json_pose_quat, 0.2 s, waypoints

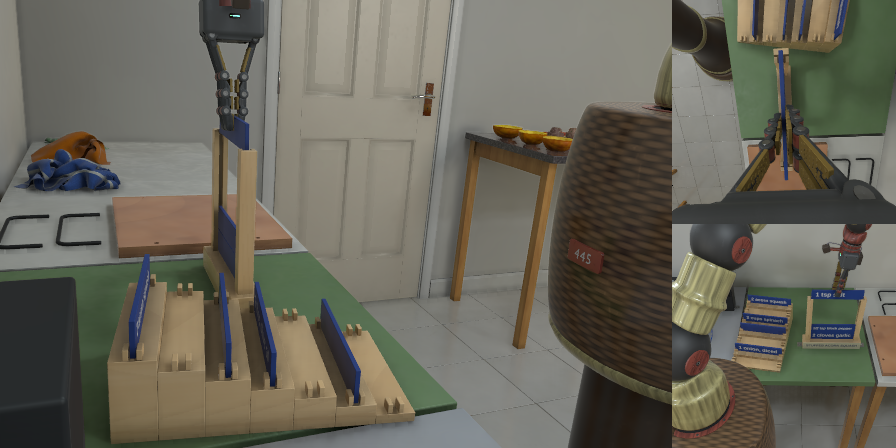R 603 -359 1089, -2 13 -99, 100 7 -1, 4. Camera 732 587 1207, -30 -91 -28, -95 29 7
{"arm": {"position": [0.603, -0.359, 1.089], "rotation": [0.049, -0.680, -0.730, -0.040], "gripper": 0.004}}

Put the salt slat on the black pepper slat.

{"arm": {"position": [0.602, -0.359, 1.074], "rotation": [0.044, -0.677, -0.734, -0.041], "gripper": 0.000}}
